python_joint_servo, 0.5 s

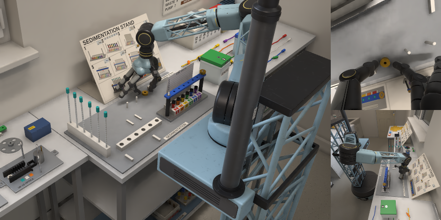R joints 68 79 70 102 -82 68 -35, 670 -257 822, -1 1 -100, 42 91 1, 36, tips 0 -31 176, 30 124 157, 0 29 178, -30 123 158. Torso joints 543. Camera -419 969 1952, 49 -63 -60, -76 -65 6
arm.servo_j([1.191, 1.377, 1.219, 1.788, -1.435, 1.190, -0.607])
arm.gripper.move(0.036)
arm.move_thumb(0.000, -0.031, 0.176)
arm.move_index(0.030, 0.124, 0.157)
arm.move_middle(0.000, 0.029, 0.178)
arm.move_ring(-0.030, 0.123, 0.158)
torso.move(0.543)

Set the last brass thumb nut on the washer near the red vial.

arm.servo_j([1.186, 1.385, 1.202, 1.783, -1.446, 1.176, -0.604])
arm.move_index(0.030, 0.124, 0.158)
arm.move_ring(-0.030, 0.125, 0.157)
